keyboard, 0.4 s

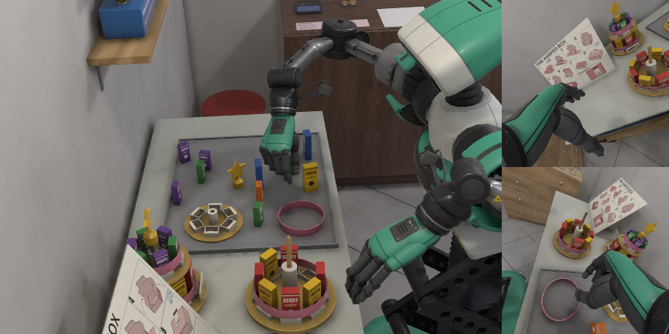R 47 854 1199, 19 98 -9, -40 0 -92, 13, tips 16 27 125, 15 66 125, 7 44 74, -10 40 66, -21 39 59. L 178 749 740, 0 100 0, 99 0 14, 96, tips 15 12 123, 21 -106 124, 4 -106 125, -13 -107 122, -28 -104 102. Base. Camera 1009, -3 57 82, 100 6 0

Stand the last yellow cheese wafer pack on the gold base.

R> d28 f13 w79 q22 x1
